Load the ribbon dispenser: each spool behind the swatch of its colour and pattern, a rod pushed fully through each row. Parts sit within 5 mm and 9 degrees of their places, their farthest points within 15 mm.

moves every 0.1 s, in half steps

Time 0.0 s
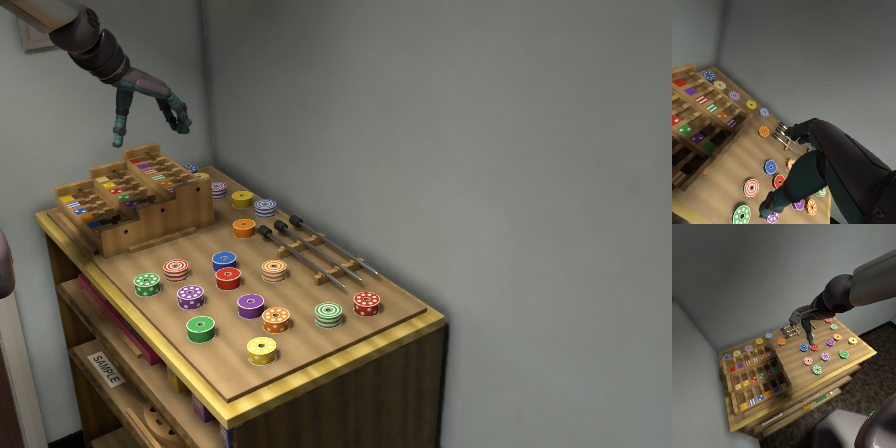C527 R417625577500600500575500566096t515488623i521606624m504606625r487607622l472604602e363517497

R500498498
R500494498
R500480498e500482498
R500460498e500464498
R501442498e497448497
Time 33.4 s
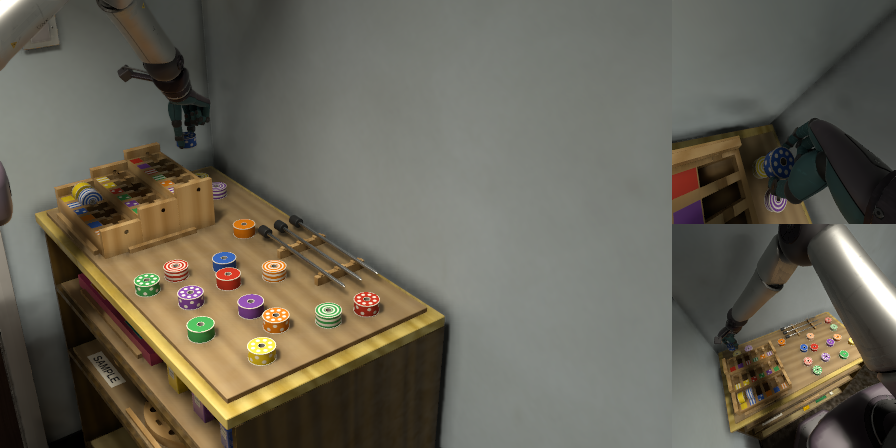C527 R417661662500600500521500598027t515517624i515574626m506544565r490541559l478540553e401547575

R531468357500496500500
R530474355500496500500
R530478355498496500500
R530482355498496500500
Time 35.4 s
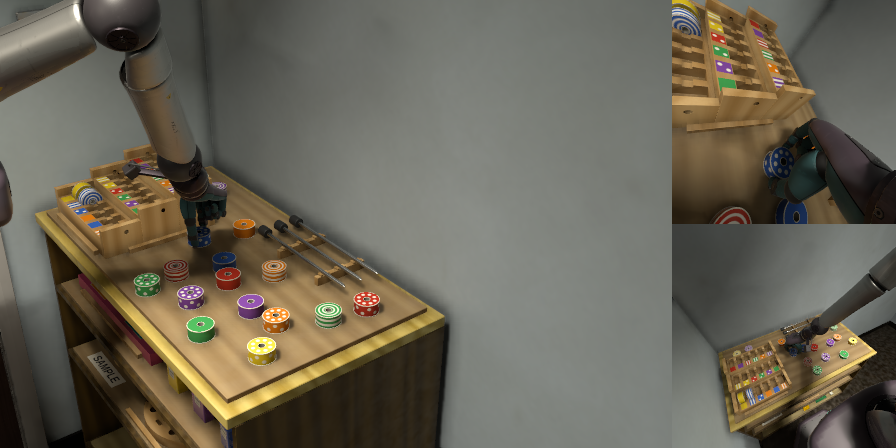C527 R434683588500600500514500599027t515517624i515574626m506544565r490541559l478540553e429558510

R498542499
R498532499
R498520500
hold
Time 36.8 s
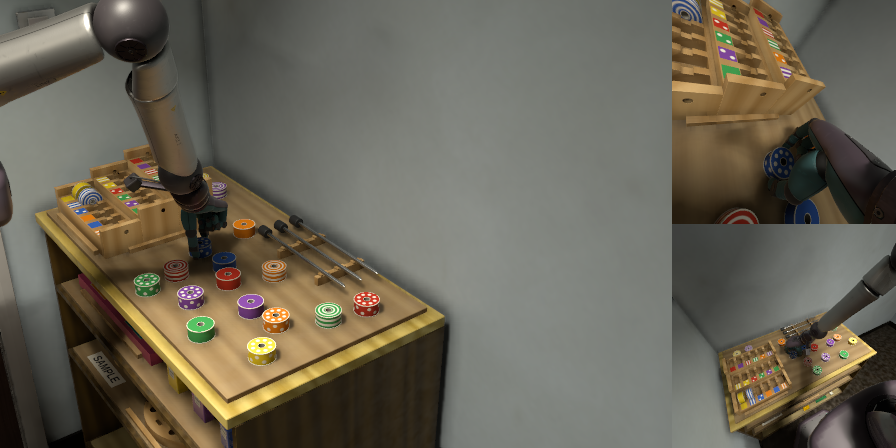C527 R434688588500600500514500599030t515515624i515576626m506544565r491541559l478540553e431562513

R498472499499498494500t500490500i500512500m500500504r500500502l500499502e485458524
R496470499498496484500t500493500i500509500m500500506l501498503e476436568
R492474500498494474500m500500506l501498503e463424610
R490480500495492464500m500500504r500500502l501499503e451424646
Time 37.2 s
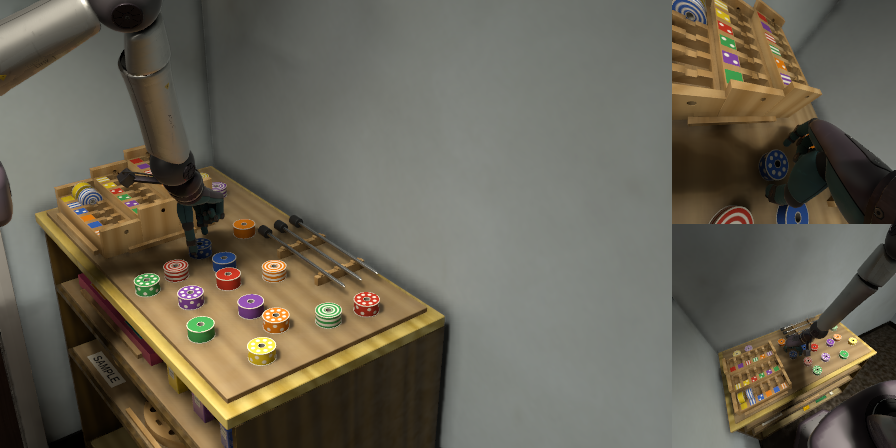C527 R433684588509600499511500599043t515507624i515586626m506544572r491541561l479538556e428554521

R490484500495492456500m500500503l500500502e444438656
R492488500494492450500r500500502
R491490498493490448500r499500502l500500501
R491494496493490446500l500500501
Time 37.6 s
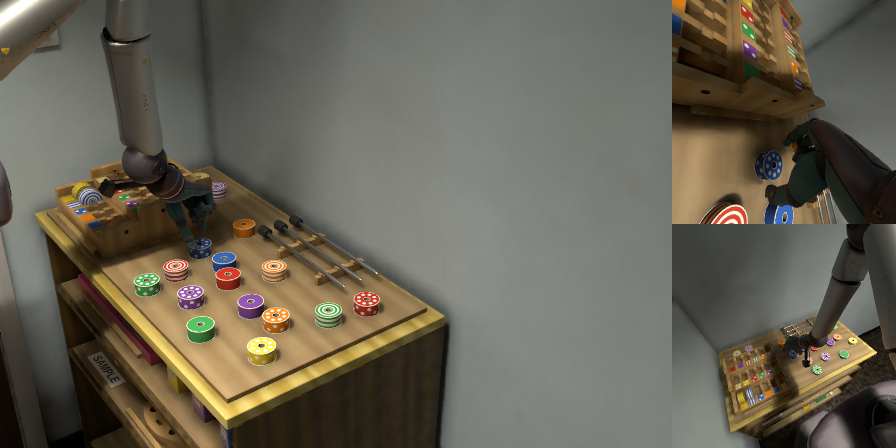C527 R432682588534594498506500600043t515507624i515586626m506544574r490540564l479538558e419546545

R488494495493490446500r500500502l500500501
R488498495493490446500r500500502l500501501
R488498495493490446500
R489500497493490448500
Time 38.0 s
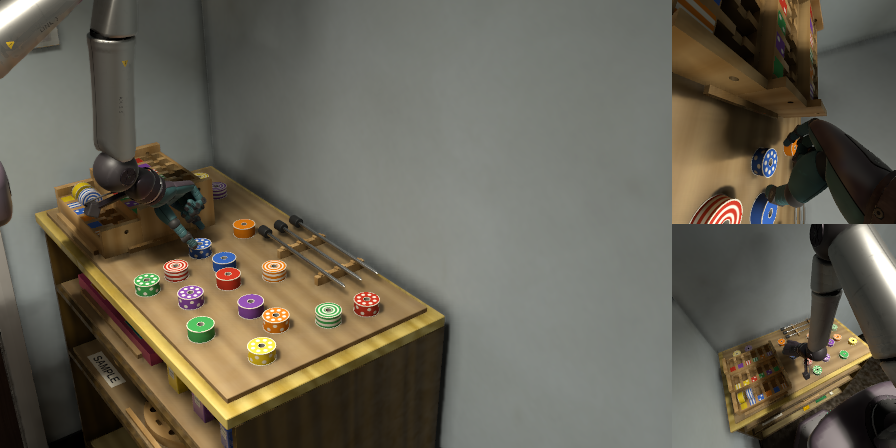C527 R432681588560580497501503600043t515507624i515586626m506544574r490540566l478539559e413549562

R488502495494490450500
R491504496495492454500
R492508494494492460500
R495510495497494470500
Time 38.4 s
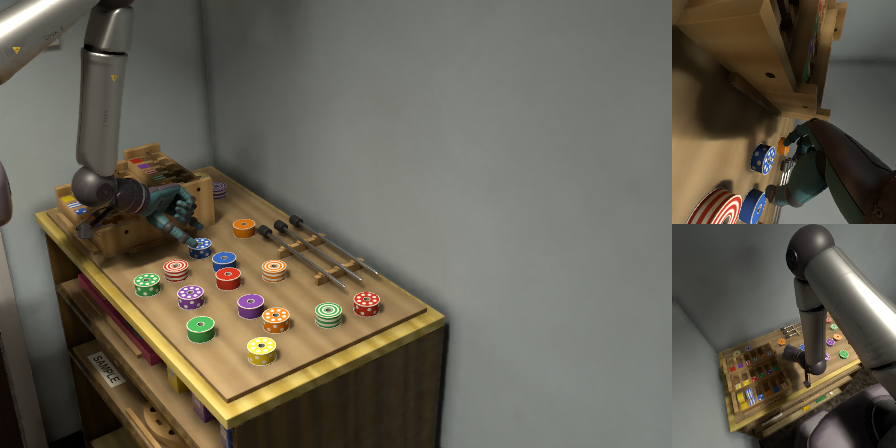C527 R431682587577563498497506600043t515507624i515586626m506544574r490540566l478539559e409558573

R497510495497496478500
R497508497
R498504499
hold
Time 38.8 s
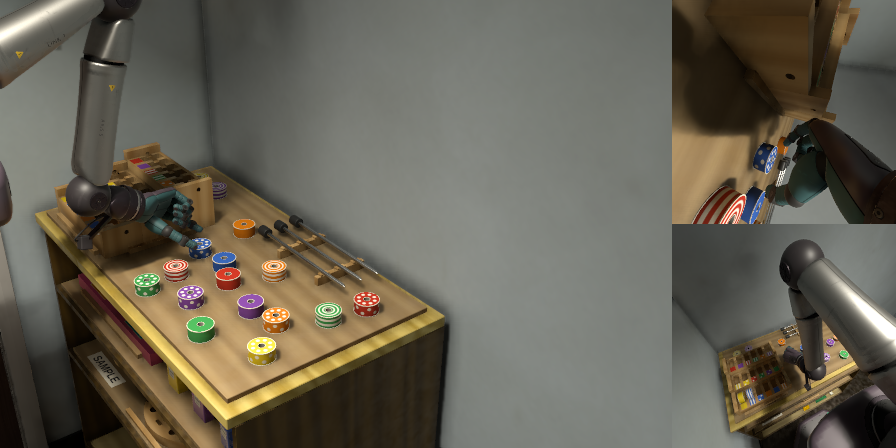C527 R431683587582557499496507600043t515507624i515586626m506544574r490540566l478539559e408564577

hold
R500500500
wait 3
R500518498t500506500i500496500
R500534500e511542503
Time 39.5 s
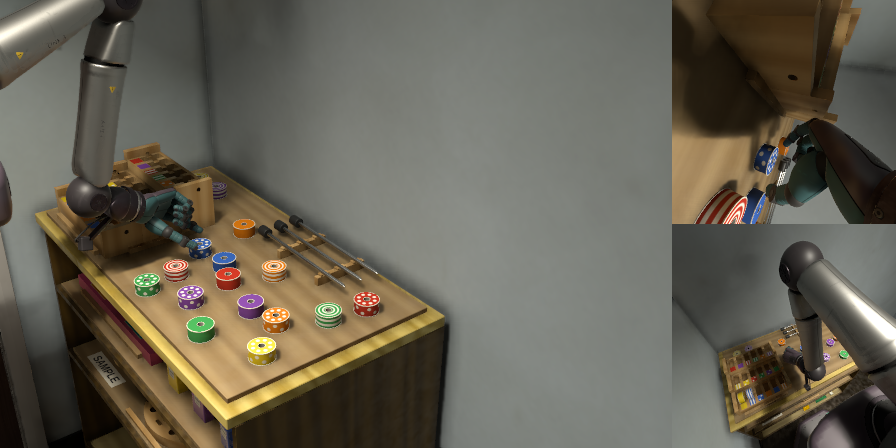C527 R431684588582557499496507600039t515510624i515584626m506544574r490540566l478539559e408564578

R500540500i500496500e512546505
R500532498t500504500i500495500e511540501
R500518498t500504500
R500508498i500495500
